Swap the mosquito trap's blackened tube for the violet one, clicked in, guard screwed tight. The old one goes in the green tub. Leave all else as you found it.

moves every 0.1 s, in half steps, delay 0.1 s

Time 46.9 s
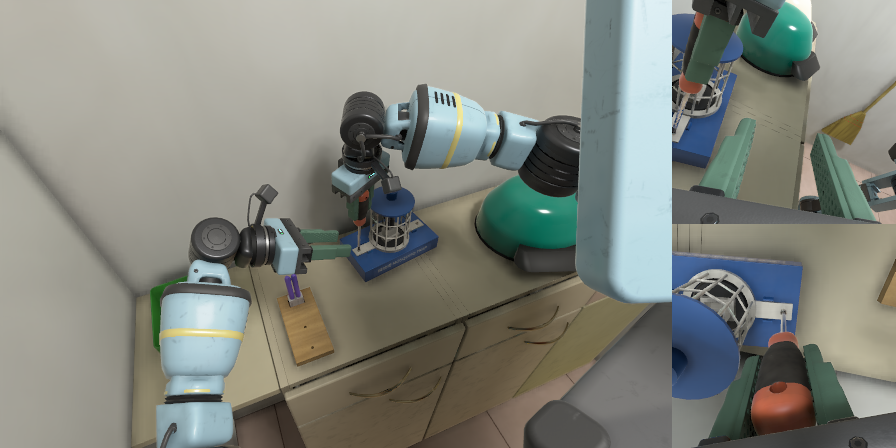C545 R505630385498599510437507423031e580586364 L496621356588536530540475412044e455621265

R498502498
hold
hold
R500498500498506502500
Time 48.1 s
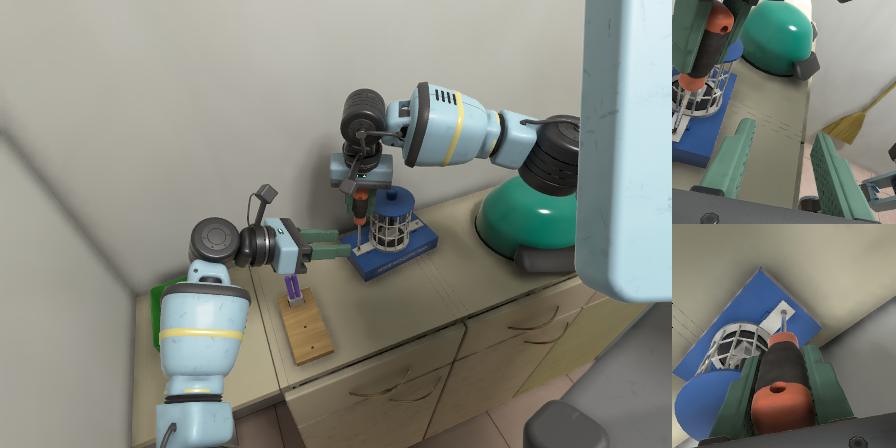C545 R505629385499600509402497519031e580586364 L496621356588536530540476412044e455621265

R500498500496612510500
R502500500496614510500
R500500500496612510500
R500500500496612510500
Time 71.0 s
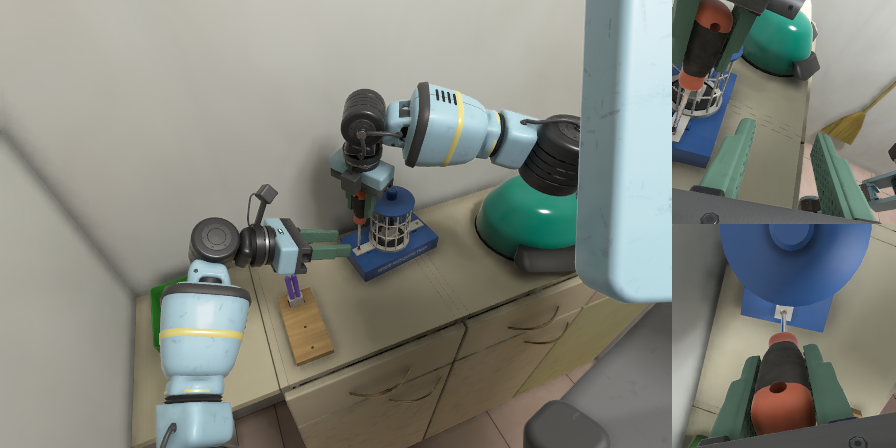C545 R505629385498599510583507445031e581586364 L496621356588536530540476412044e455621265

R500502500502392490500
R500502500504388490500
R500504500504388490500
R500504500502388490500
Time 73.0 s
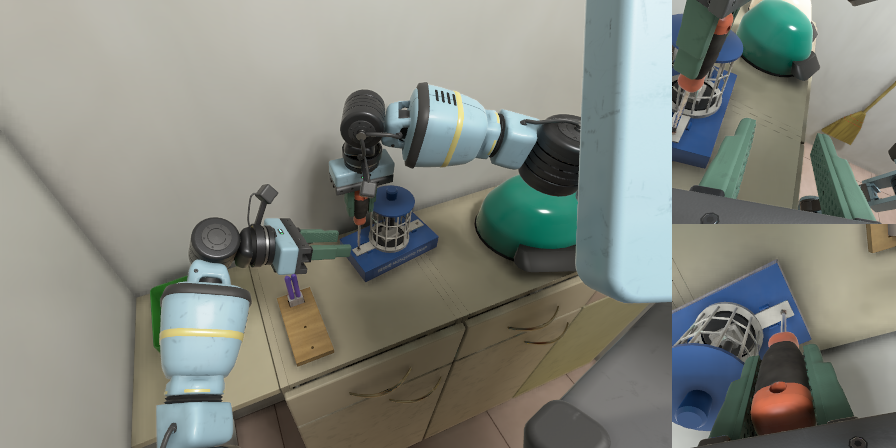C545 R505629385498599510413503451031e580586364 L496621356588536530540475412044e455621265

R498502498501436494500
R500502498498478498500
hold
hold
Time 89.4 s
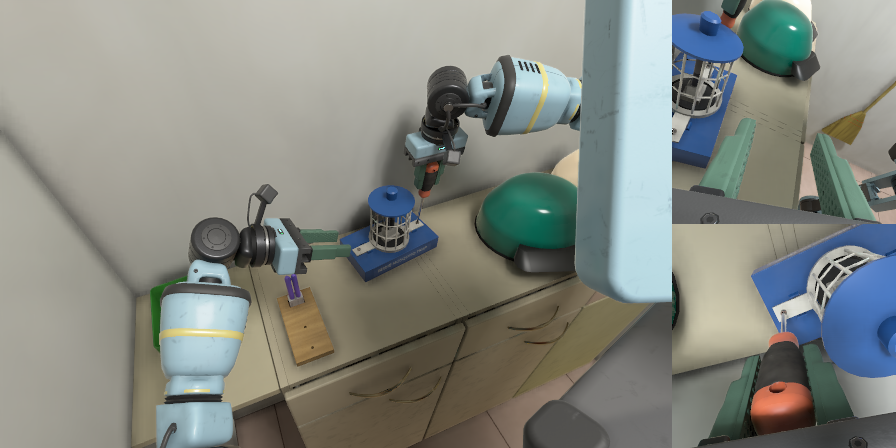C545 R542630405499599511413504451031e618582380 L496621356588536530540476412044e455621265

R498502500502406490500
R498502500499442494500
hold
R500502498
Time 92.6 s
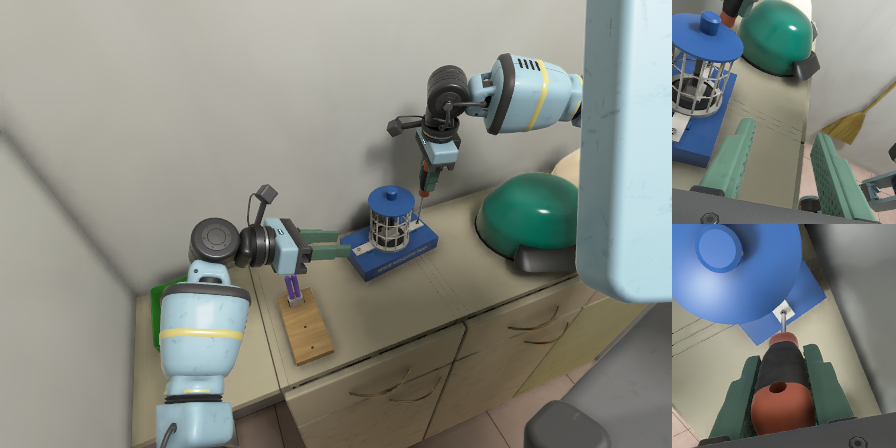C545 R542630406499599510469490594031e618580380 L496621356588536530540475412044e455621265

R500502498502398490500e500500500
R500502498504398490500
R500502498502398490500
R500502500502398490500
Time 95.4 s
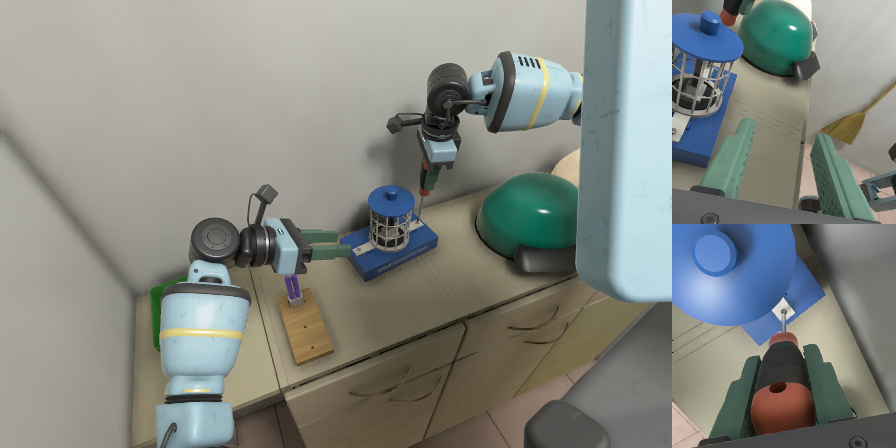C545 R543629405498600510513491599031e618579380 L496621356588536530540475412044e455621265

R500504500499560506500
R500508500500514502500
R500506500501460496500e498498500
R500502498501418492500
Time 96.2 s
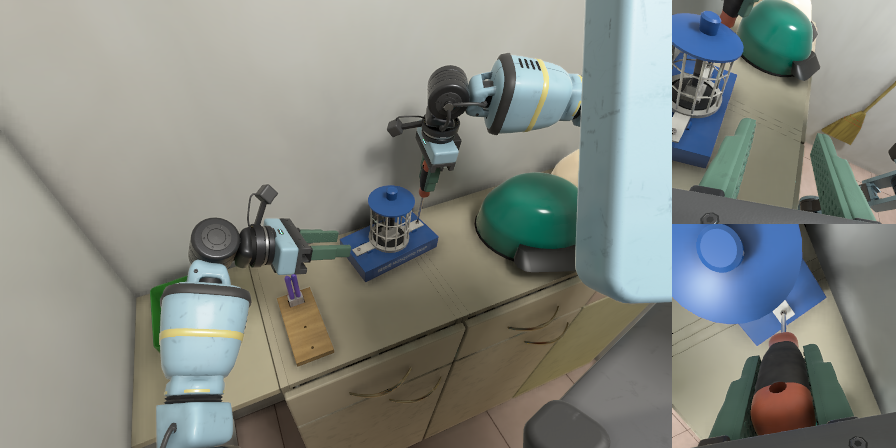C545 R542630406498599510469490595031e618580380 L496621356588536530540475412044e455621265

R500502500502398490500
R500502498502398490500e500500500
R500502498502398490500
R498502498502398490500
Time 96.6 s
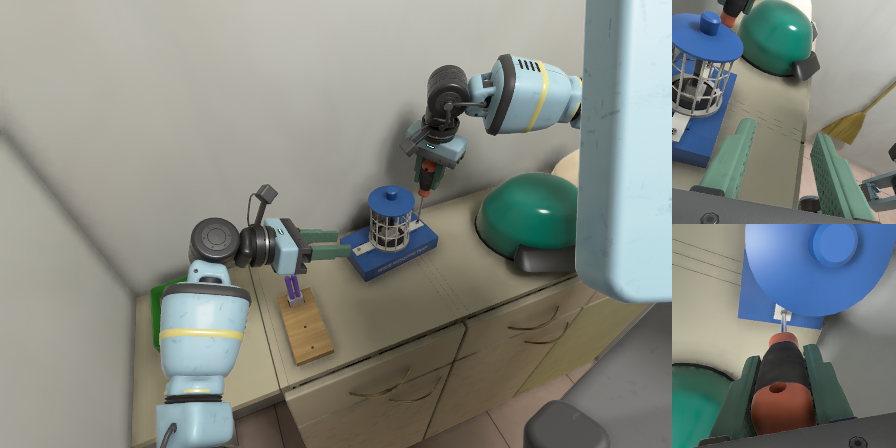C545 R542630405498599510416493553031e618580380 L496621356588536530540475412044e455621265

R498502498502398490500
R498502498502396490500
R500502498502396490500
R500502498502398490500e500500500
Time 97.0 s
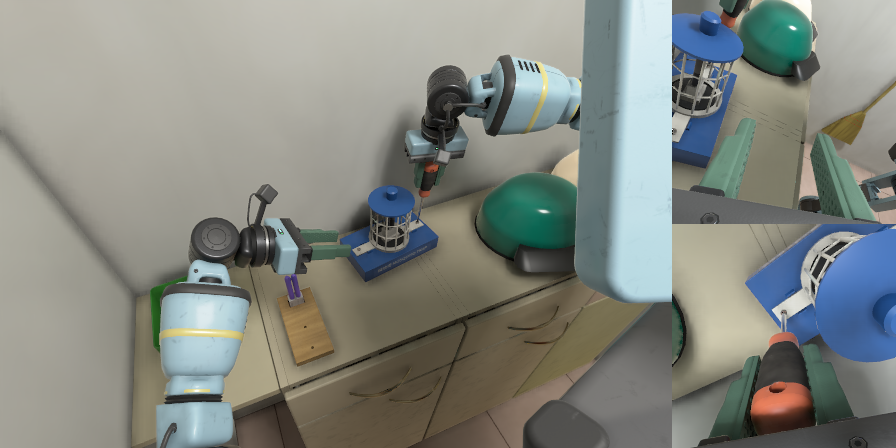C545 R542630405499599511405502469031e618582380 L496621356588536530540475412044e455621265

R500502500502398490500
R498502500502406490500
R498502500499440494500
hold
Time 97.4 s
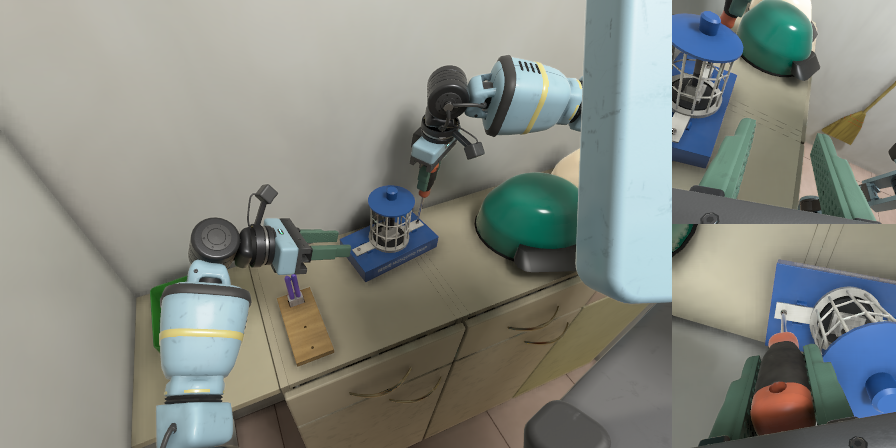C545 R542630405499599511444508418031e618582380 L496621356588536530540476412044e455621265

R500502498
hold
hold
R500498500498506502500
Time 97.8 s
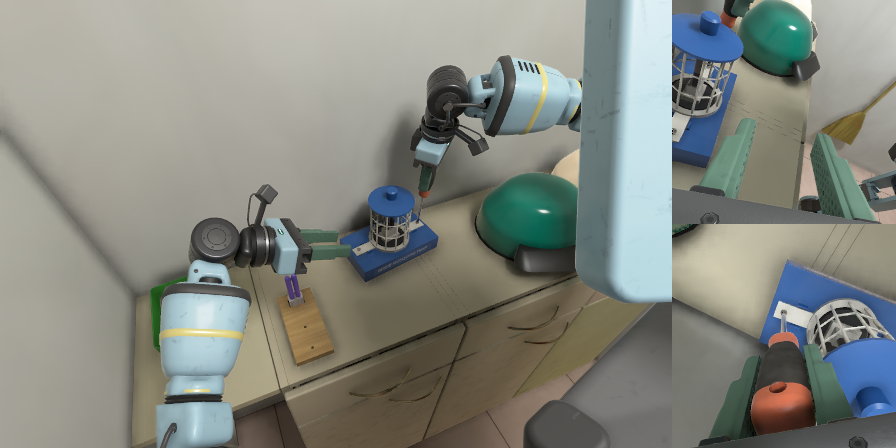C545 R542630405499599511452509412031e618582380 L496621356588536530540475412044e455621265

R502492500498516502500
R502492500497546504500
R500494500497576508500
R498498500498592510500
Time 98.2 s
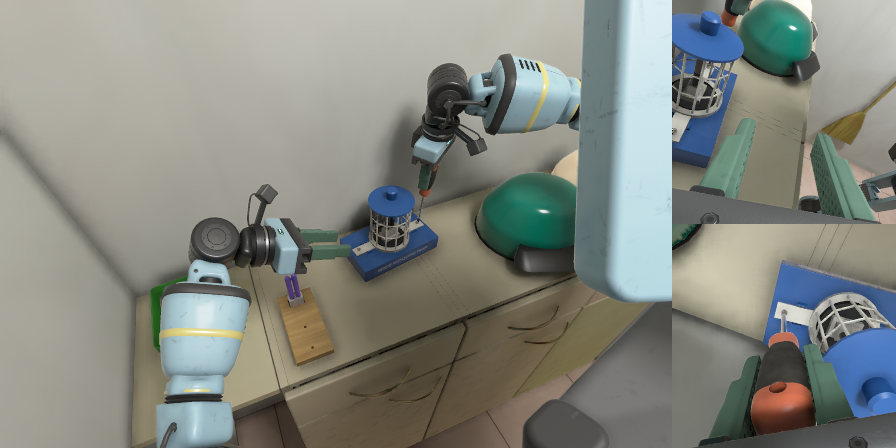C545 R543629405499600510432506427031e618582380 L496621356588536530540475412044e455621265

R500498500498598510500e500490498
R502498500496602510500
R500498500496604510500
R500502500496604510500
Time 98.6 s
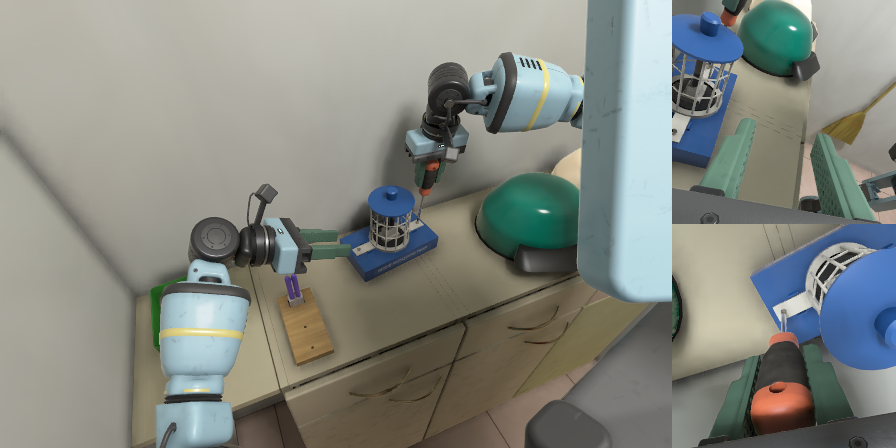C545 R543628405498600510400499493031e618580380 L496621356588536530540476412044e455621265

R500500500496602510500
R500498500496602510500
R500498500496604510500e500490498
R500498500498602510500
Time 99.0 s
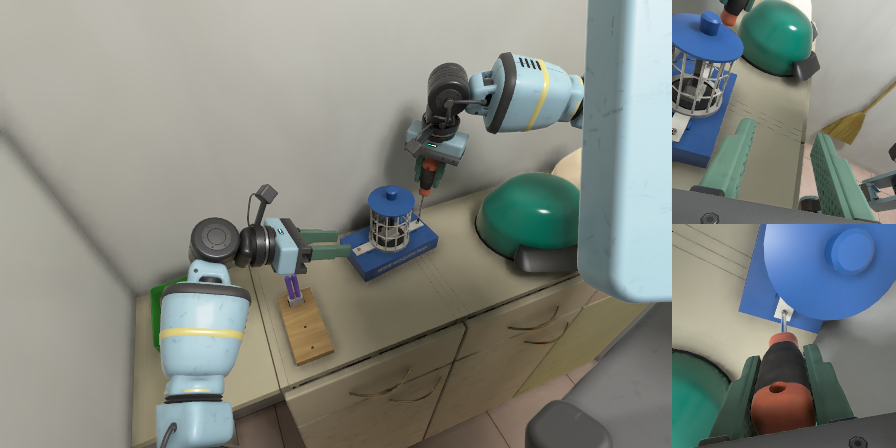C545 R543629405499600509425493566031e618580380 L496621356588536530540475412044e455621265

R500500500498602510500
R500500500496602510500
R500498500496604510500
R500498500496604510500e498488498
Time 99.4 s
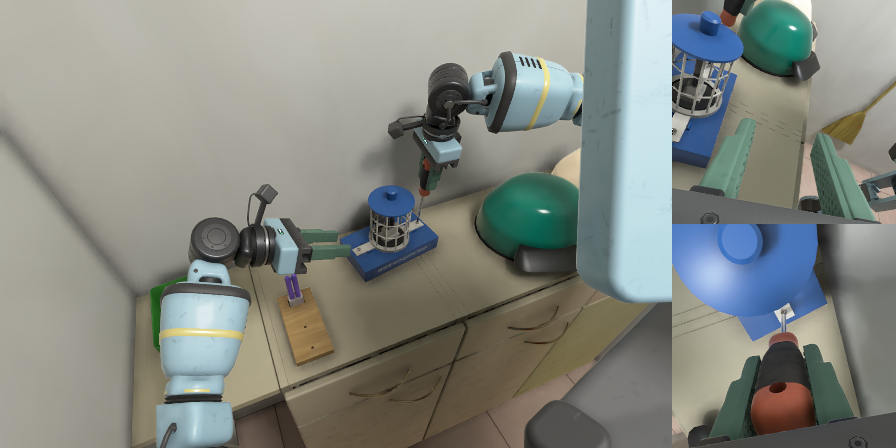C545 R543629405498600510493490599031e618579380 L496621356588536530540476412044e455621265

R500500500497596508500
R500504498497558504500
R500506500500514502500
R500508500503460496500
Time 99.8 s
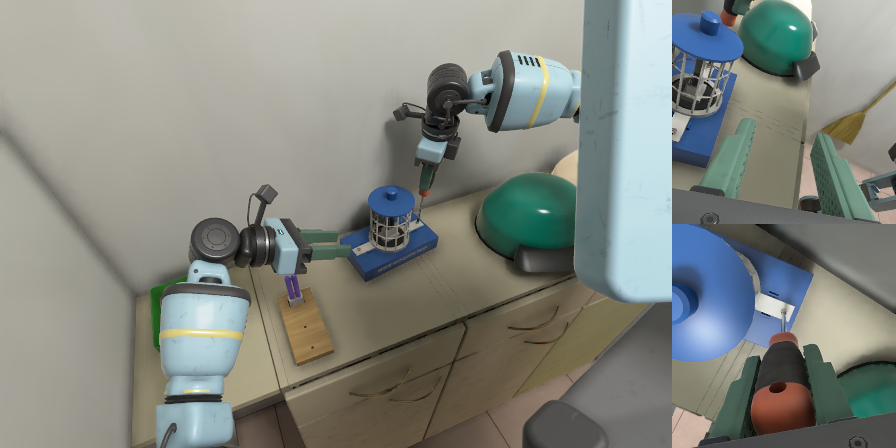C545 R542629405499599510547492588031e618578379 L496621356588536530540476412044e455621265

R500504500501418492500
R500502500502400490500
R500502500502398490500
R500502500502396490500
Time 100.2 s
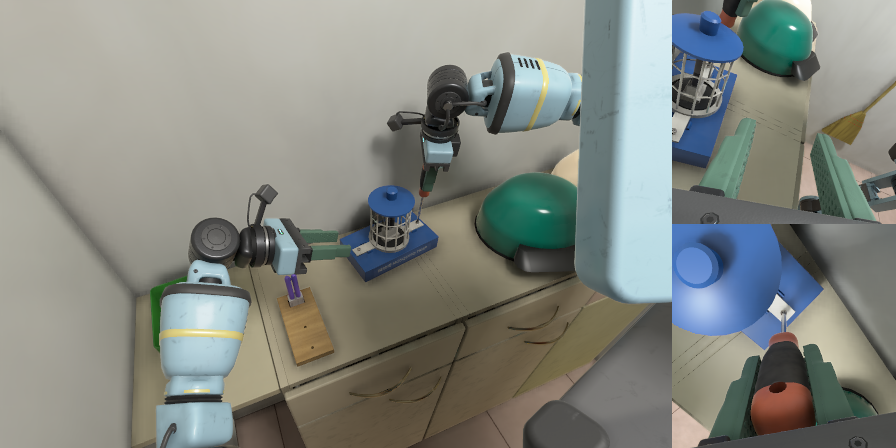C545 R542630406499599510488490599031e618579380 L496621356588536530540475412044e455621265

R500502500502398490500e504502499
R500502498502398490500
R500502498502398490500
R500502498502396490500
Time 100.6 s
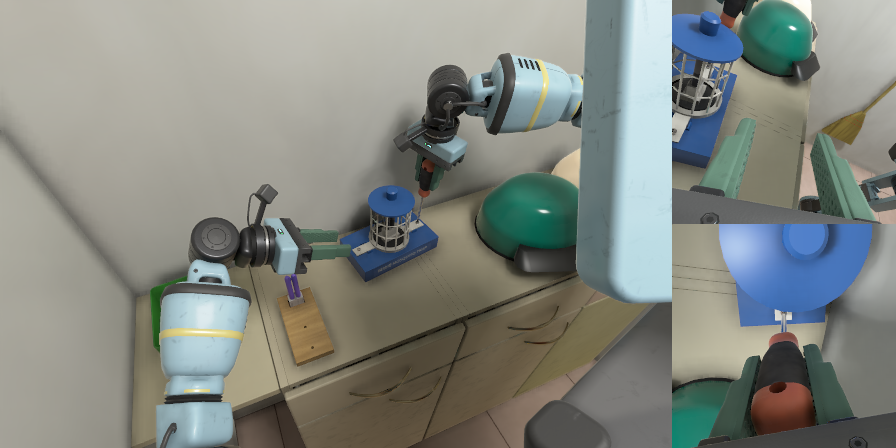C545 R542629405499599510421492561031e618580380 L496621356588536530540476412044e455621265

R500502498502398490500
R500502498502398490500
R498502498502396490500e498500500
R498502500502398490500
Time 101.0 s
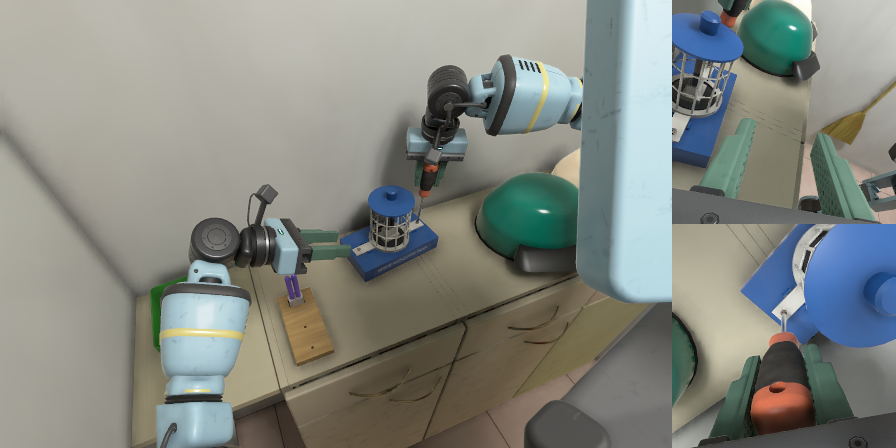C545 R542629405498599511401500488031e618581380 L496621356588536530540475412044e455621265

R498502498502398490500
R500502498502396490500
R500502500501404492500
R500498500499448496500
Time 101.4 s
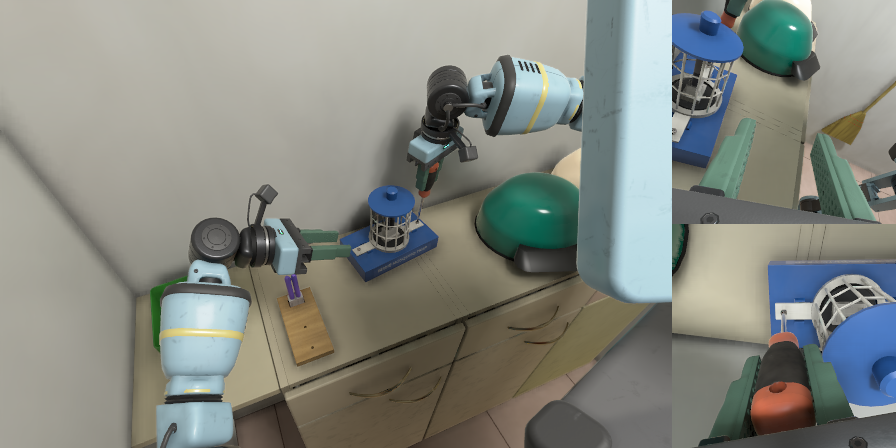C545 R542629405499599511431507428031e618582380 L496621356588536530540475412044e455621265

R500492500498496500500
R500492500497542504500
R500494500497576508500
R500498500496592510500e502490498
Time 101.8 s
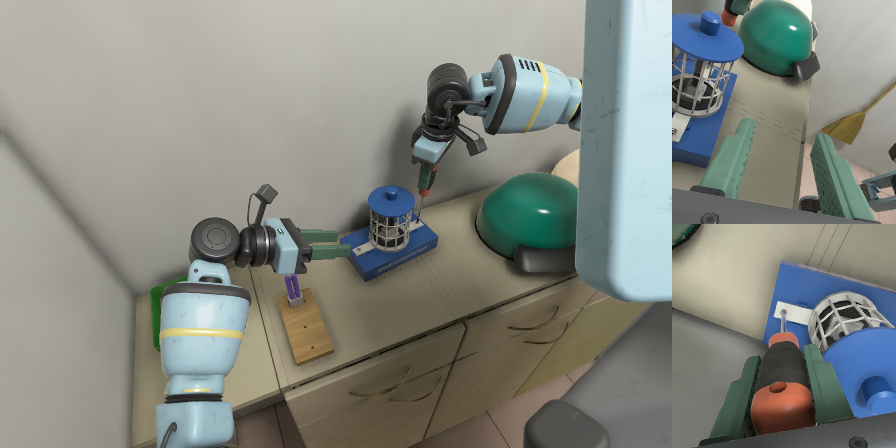C545 R542629405499600510432506427031e617582380 L496621356588536530540475412044e455621265

R502500500496600510500
R502498500499602508500
R500498500498602510500
R498498500496602510500
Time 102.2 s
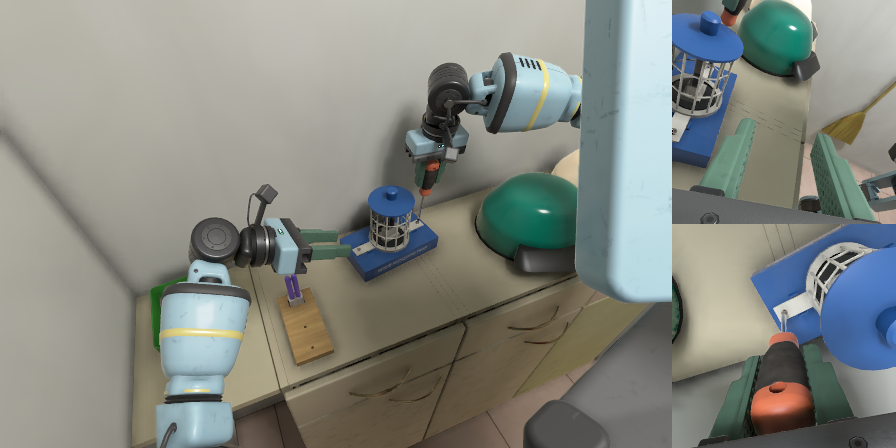C545 R543629405499599510400500494031e618580380 L496621356588536530540475412044e455621265

R500500500496602510500
R500500500496602510500
R500498500496602510500e500490498
R500498500496602510500
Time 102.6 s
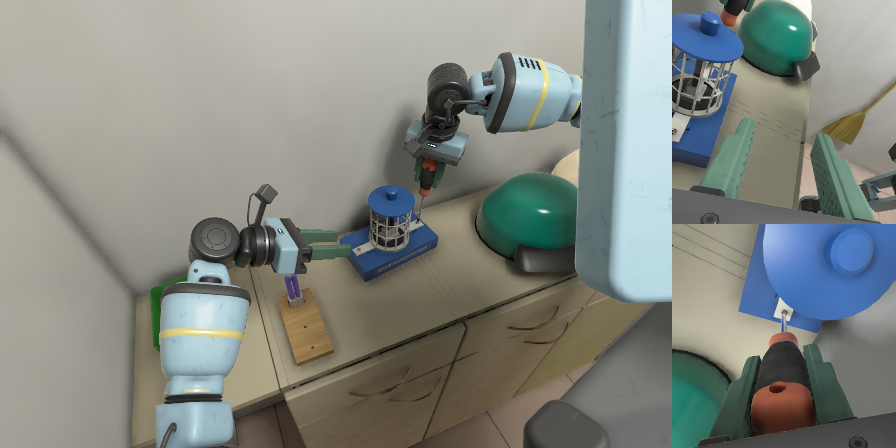C545 R542629405499600510425493566031e618579380 L496621356588536530540475412044e455621265

R500498500498602510500
R500498500498602510500
R502500500496602510500
R500500500496602510500
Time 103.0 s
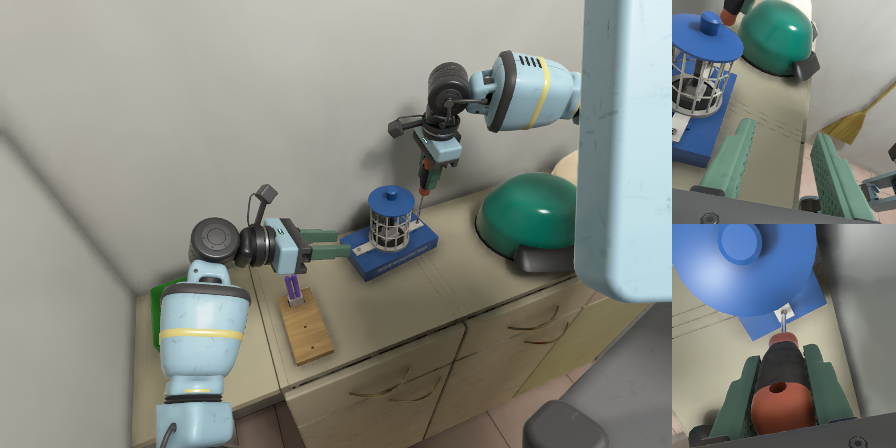C545 R542628405498599510493490599031e618579380 L496621356588536530540476412044e455621265

R500500500497596508500e496492497
R500504500497560506500
R500508500500514502500
R500508498503460496500
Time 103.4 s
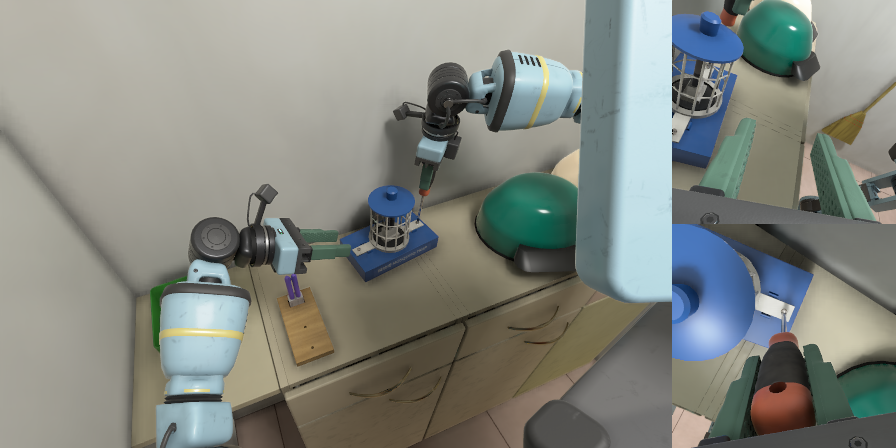C545 R543629406498600510547492588031e618578379 L496621356588536530540476412044e455621265

R500504498501418492500
R500502500502400490500
R500502500502398490500e500502500
R500502500502398490500
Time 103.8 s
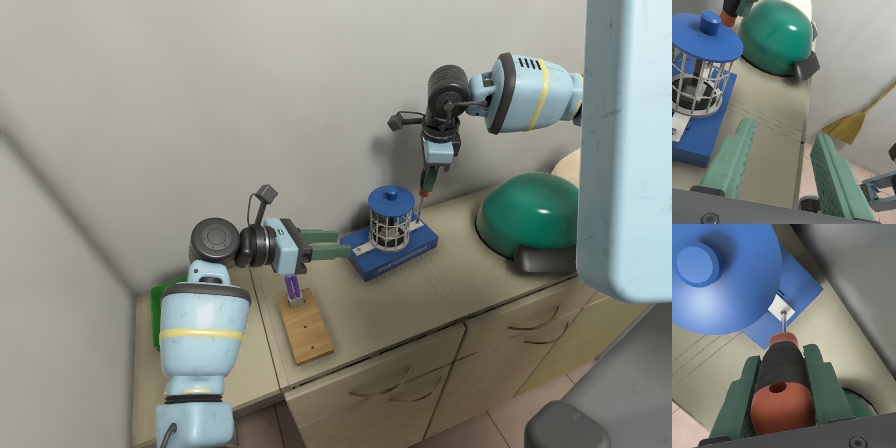C545 R542629405498599510488489599031e618579380 L496621356588536530540475412044e455621265

R500502500502396490500
R500502500502398490500
R500502498502398490500
R500502498502398490500
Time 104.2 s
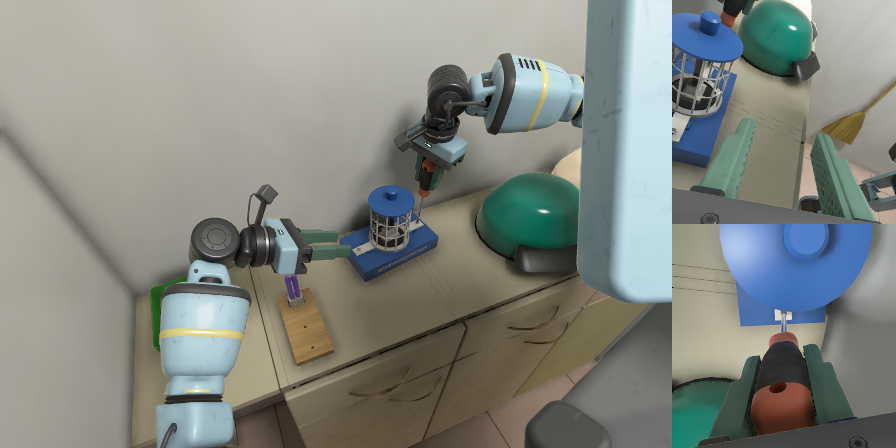C545 R542629406499599510422493562031e618580380 L496621356588536530540475412044e455621265

R500502498502396490500
R498502498502396490500e500500500
R498502498502398490500
R498502498502398490500
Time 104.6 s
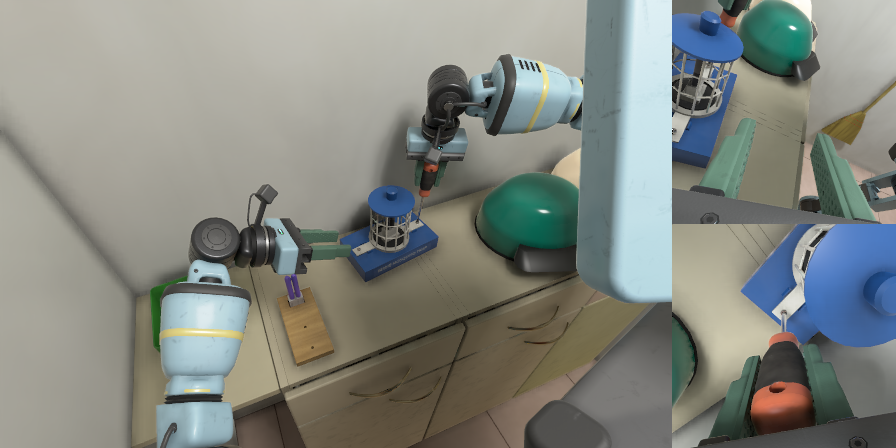C545 R542629405499599511400499498031e618581380 L496621356588536530540475412044e455621265

R500502498502398490500
R500502500502398490500
R500502500501404492500
R500502498499440494500
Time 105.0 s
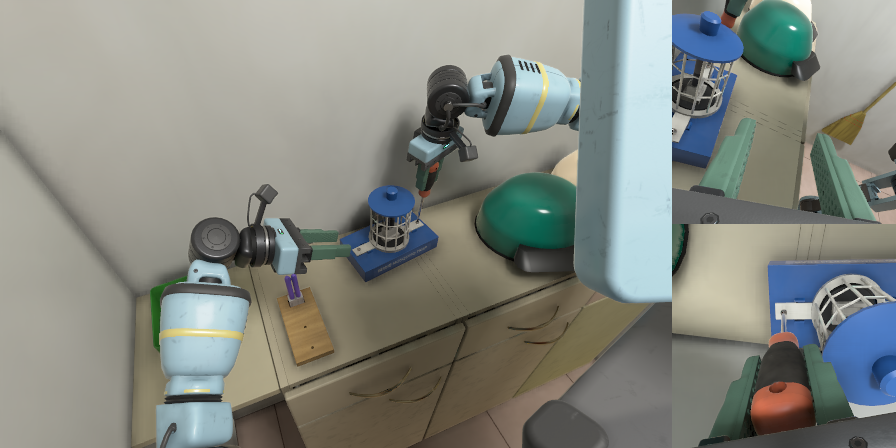C545 R542629405499599511438508422031e618582380 L496621356588536530540476412044e455621265

hold
R498502498498498500500
hold
hold
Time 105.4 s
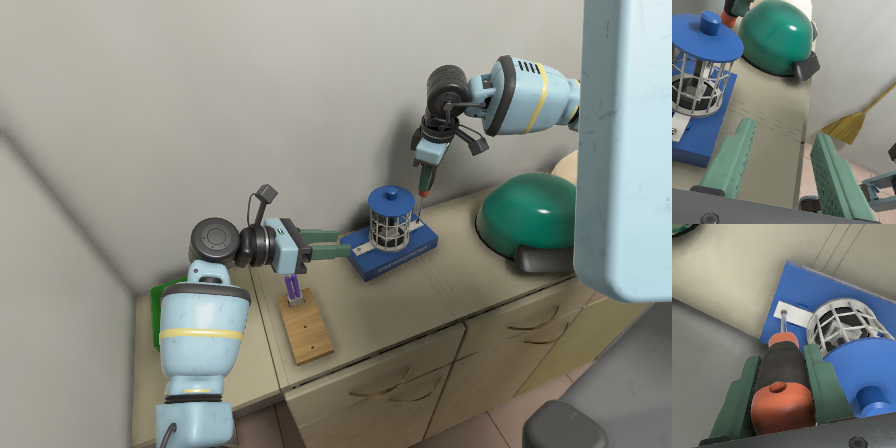C545 R542629405499599511452509413031e617582380 L496621356588536530540475412044e455621265

R500498500498506502500
R502492500498516502500
R502492500497544506500e500488498
R502494500497576508500
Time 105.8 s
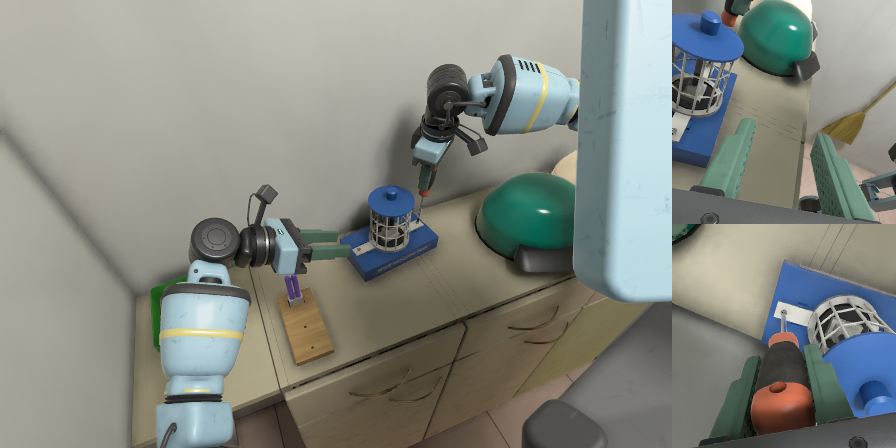C545 R542629405499600510438507422031e618581380 L496621356588536530540475412044e455621265

R500496502496592510500
R500500502496600510500
R500500500496602510500
R500498500499602508500
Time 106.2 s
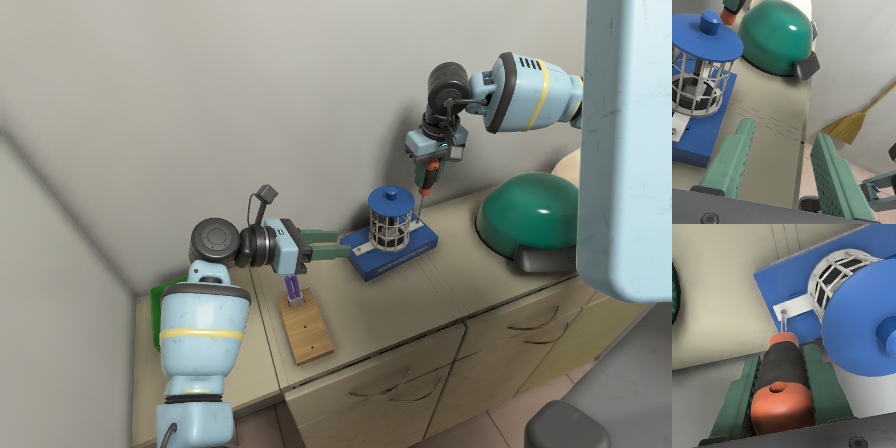C545 R542629405498600509401500484031e618581380 L496621356588536530540475412044e455621265

R500498500499602508500
R500498500496602510500e500490498
R500500500496602512500
R500500500496602510500
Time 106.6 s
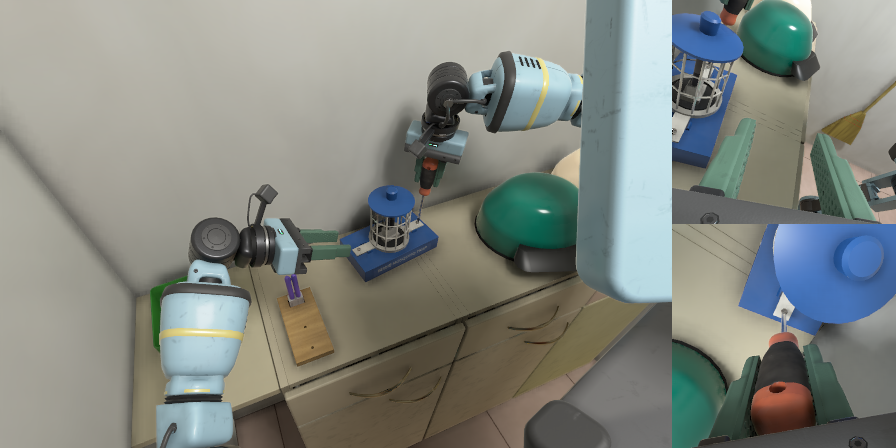C545 R542628406498600510419493558031e618579380 L496621356588536530540475412044e455621265

R500500500496604510500
R500498500498604510500
R500498498498602510500
R500498498496602510500e498488498
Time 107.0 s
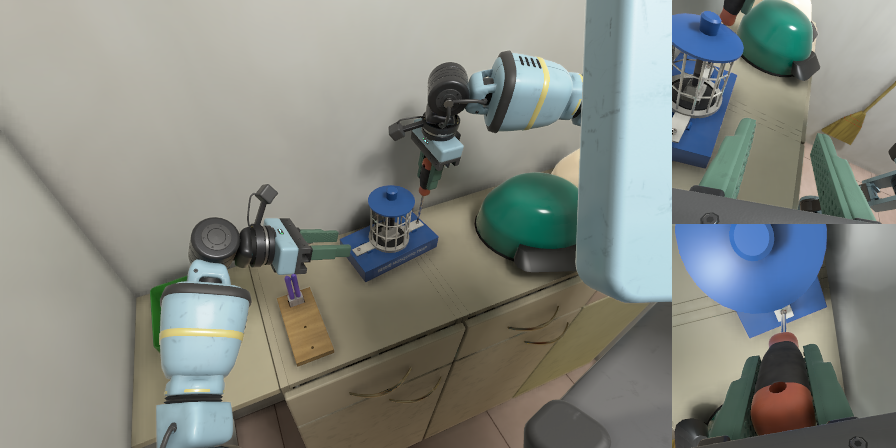C545 R543628406498599510475490596031e618579380 L496621356588536530540475412044e455621265

R500498500496602510500
R500500500497594508500
R500506500497558506500
R500508500500514502500
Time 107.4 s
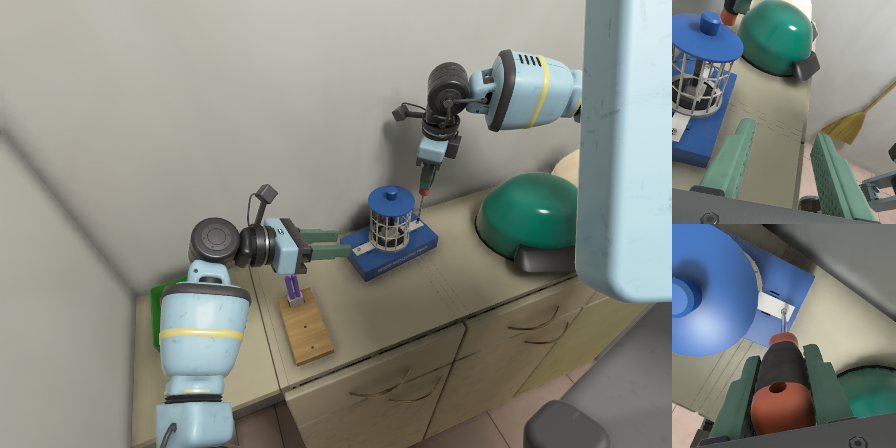C545 R542629405498600510546492588031e618577379 L496621356588536530540475412044e455621265

R502506500503460496500
R500502498501418492500
R500502500502400490500
R500502500502398490500
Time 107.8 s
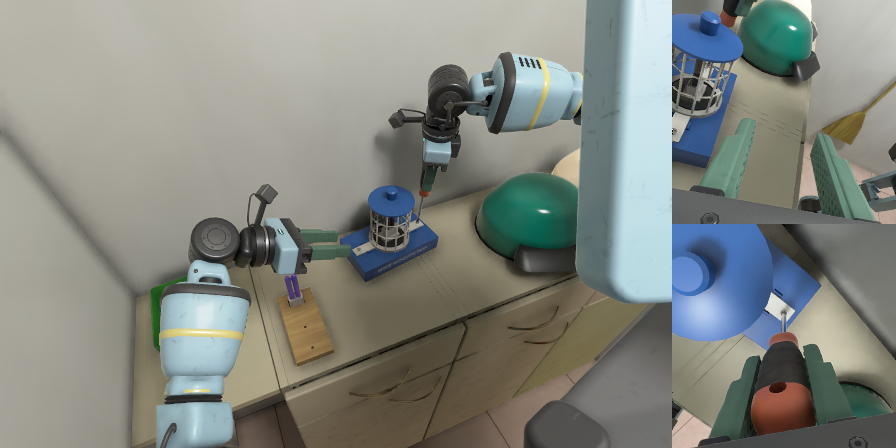C545 R542629406498599510498490599031e618579380 L496621356588536530540476412044e455621265

R500502500502398490500e500502500
R500502500502396490500
R500502498504398490500
R500502498504398490500
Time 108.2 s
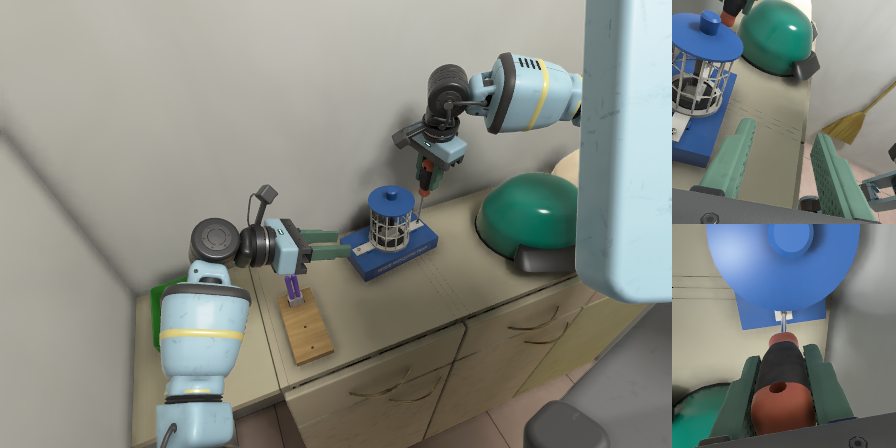C545 R542629405498599511428491569031e618580380 L496621356588536530540475412044e455621265

R500502500502396490500
R498502500502398490500
R498502498502398490500e496500499
R498502498502396490500
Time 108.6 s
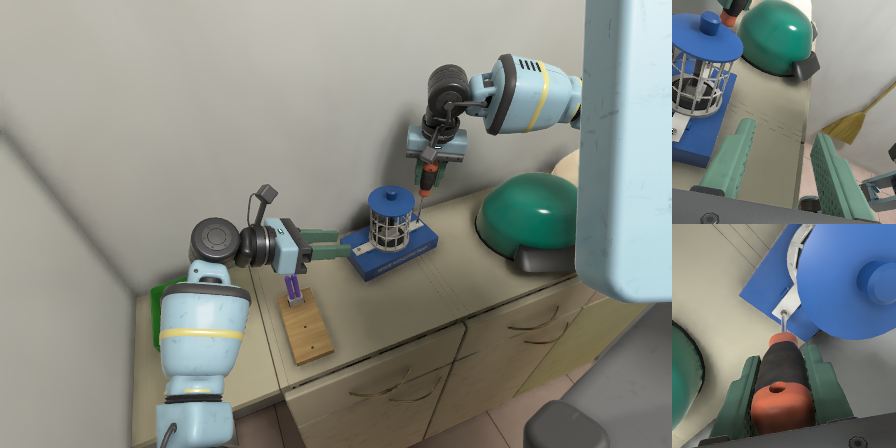C545 R542629405498599510400499498031e618581380 L496621356588536530540476412044e455621265

R498502498502396490500
R498502498502398490500
R500502498502398490500
R500502498501406492500
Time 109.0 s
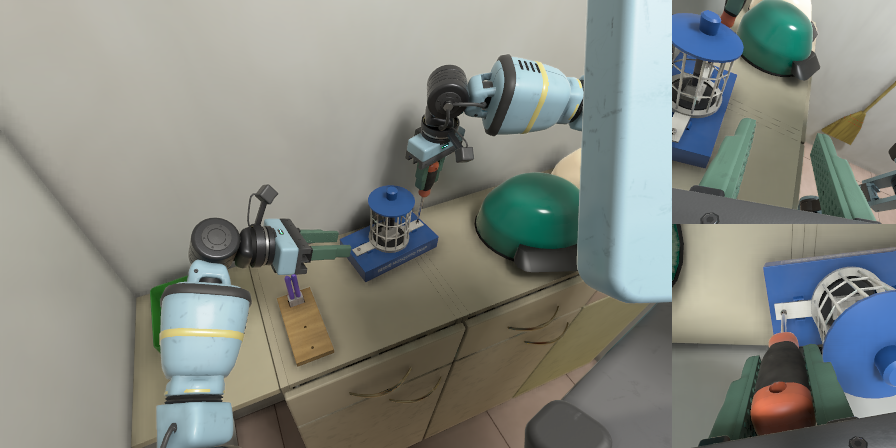C545 R542629405499599511430507428031e618582380 L496621356588536530540475412044e455621265

R500498500499446496500
R500492500498494500500
R500492500497540504500
R500494500497574508500e500488498
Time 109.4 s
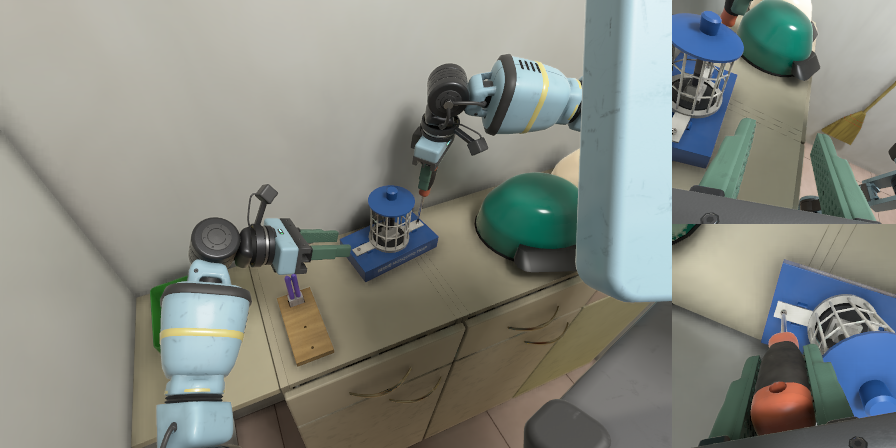C545 R542628405499600510438507421031e618582380 L496621356588536530540475412044e455621265

R500498500497594508500
R502498500499600508500
R500498500498602510500
R500500500496604510500
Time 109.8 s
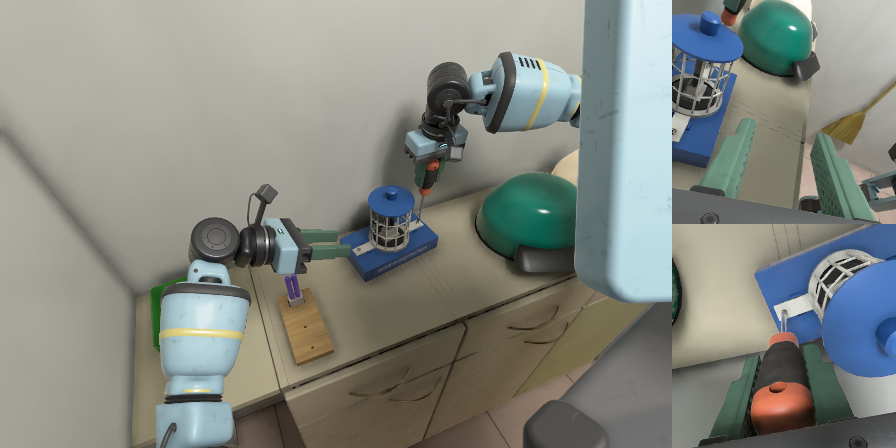C545 R542628405499599510401501484031e618580380 L496621356588536530540476412044e455621265

R500500500496604510500
R500500500498602510500
R500498500498600510500e502492498
R500498500496602510500
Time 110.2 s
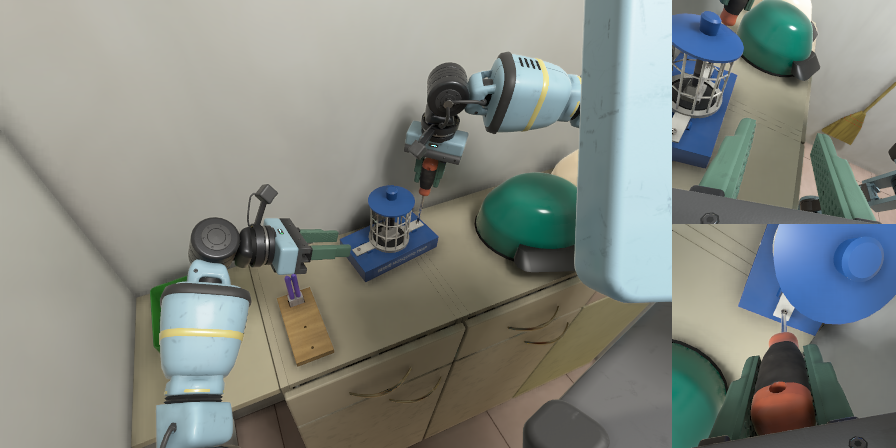C545 R543628405499599510419493558031e618580380 L496621356588536530540475412044e455621265

R500498500496604510500
R500500500496602510500
R500498500498602510500e500490498
R500498500498602510500
